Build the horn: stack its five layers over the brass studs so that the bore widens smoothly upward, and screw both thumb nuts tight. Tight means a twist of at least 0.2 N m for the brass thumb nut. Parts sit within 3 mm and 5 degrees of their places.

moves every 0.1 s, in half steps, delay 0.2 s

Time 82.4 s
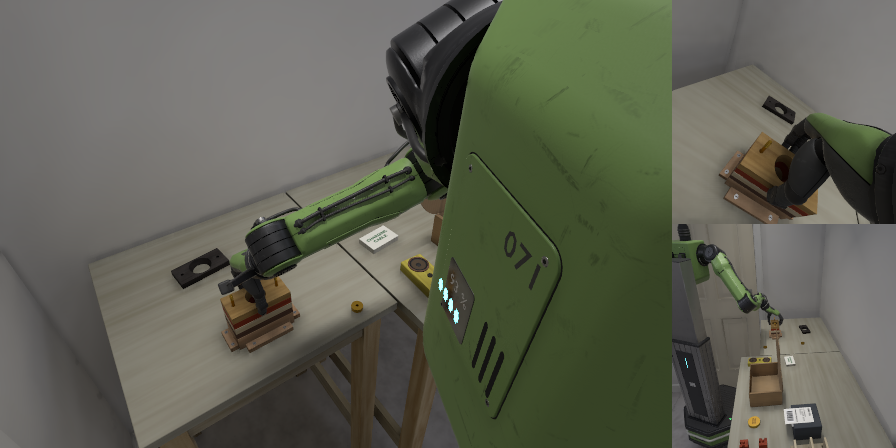C538 R457650383500600501444500583058t514510624i521584625m504584625r488583622e538583390

Rt500490500i500509500m500508500r500509500
hold
Rt501496500
hold
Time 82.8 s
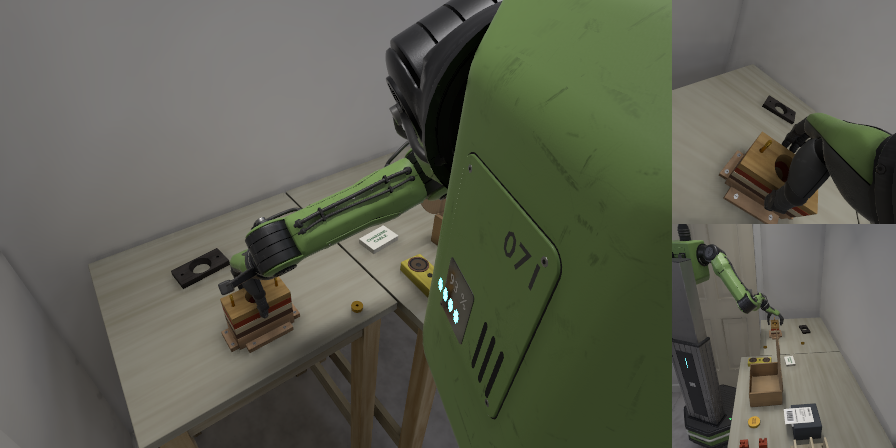C538 R457650383500600501444500583076t514501625i521593626m504592625r488593622e538583390

R500496500
R500484500502500501500
R501470498503500502500
R501452498507500504500
R501442498509500504500
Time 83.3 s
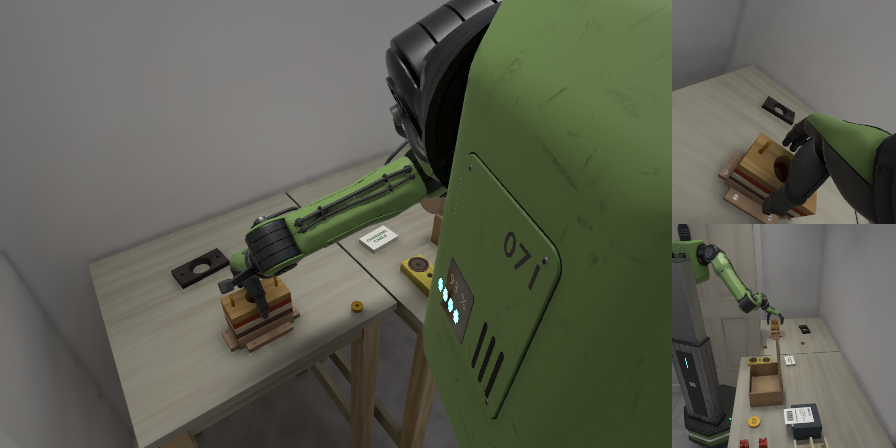C538 R457647383499600502444498583078t515500625i521593626m504593625r488594622e538581392

R501452498508500503500
R499470497505500503500
R499486497
R500496500
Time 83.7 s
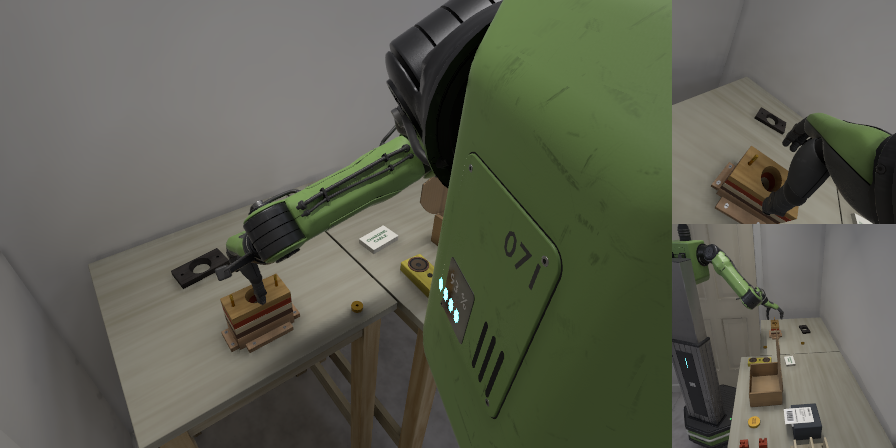C538 R457637383496600507444492582078t515500625i521593626m504593625r488594622e535575397

hold
hold
B500500498
B502500487
B505500470
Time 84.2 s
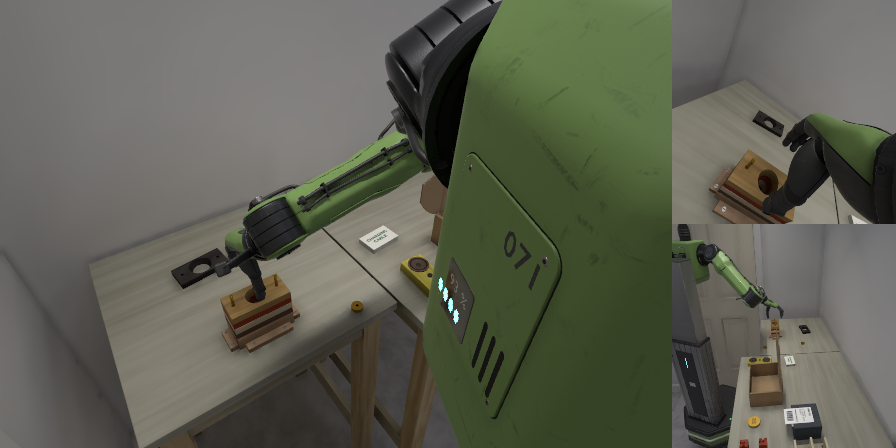C538 R457636383496600508444492582078t515500625i521593626m504593625r488594622e535575397

R502500501500502500500 B508500453
B509500441
R502500501 B510499436
B510499436
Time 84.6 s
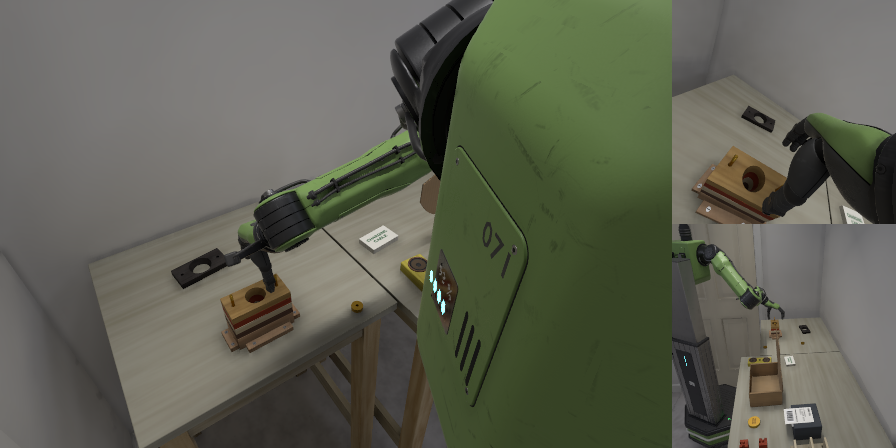C538 R464636392497600508454492588078t515500625i521593626m504593625r488594622e546575397

B509499443
B507500454
R498500499 B505500469
B502500486
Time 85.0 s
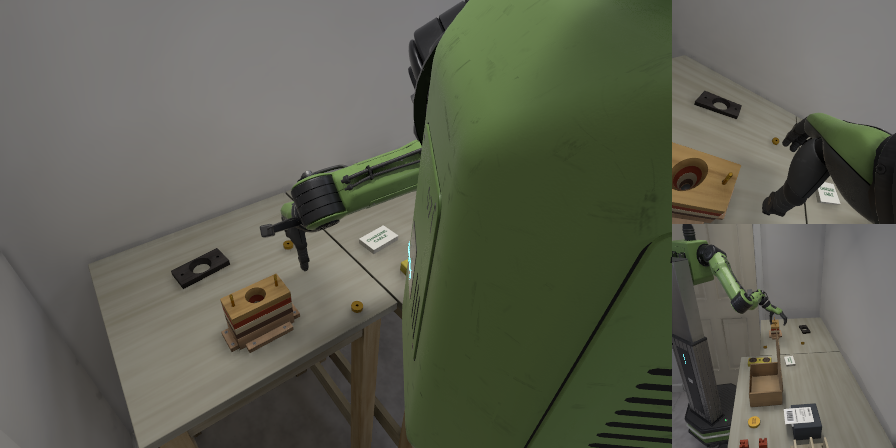C538 R481636405498600508471492595078t515500625i521593626m504593625r488594622e562575396

R497500498
hold
hold
hold
